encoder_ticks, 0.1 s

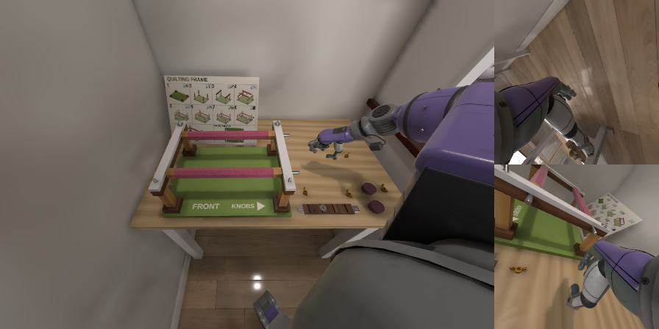R joints 98 110 -111 93 147 -33 -82, 291 -545 865, 6 2 -100, 93 37 6, 20, tips 17 23 106, 17 71 108, 6 44 75, -10 40 66. L joints 15 26 -95 32 97 -33 75, -195 246 483, -64 -65 -40, 31 -70 64, 96, tips 15 12 123, 21 -106 124, 4 -106 125, -13 -107 122. Torso joints 445. Base. Head -40 50. Camera 140 -50 1325, 49 -42 -76, -64 -76 0
3165,3301,787,3106,3723,1677,1114,20,17,23,106,17,71,108,6,44,75,-10,40,66,2222,2347,962,2415,3148,1675,2897,96,15,12,123,21,-106,124,4,-106,125,-13,-107,122,445,0,0,2048,1592,2614

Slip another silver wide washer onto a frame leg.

3189,3293,754,3097,3725,1686,1103,20,17,22,106,16,72,108,6,44,75,-10,40,66,2221,2347,962,2413,3148,1676,2896,96,15,12,123,21,-106,124,4,-106,125,-13,-107,122,445,0,0,2048,1592,2614
